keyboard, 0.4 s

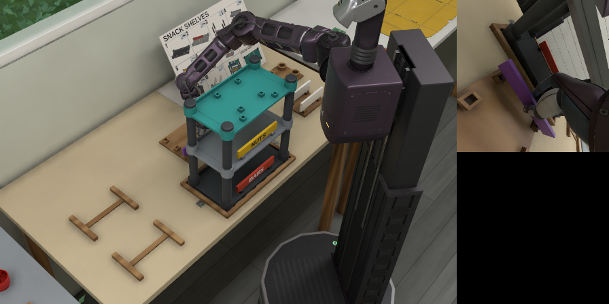R -76 1360 1404, -18 95 -24, 80 0 -60, 4, tips 13 30 104, 18 46 106, 3 46 105, -11 43 103, -23 42 92. Base. Camera 1405, 0 71 70, 100 -1 0

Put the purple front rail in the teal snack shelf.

> r6 x4 thumb 0 -1 1
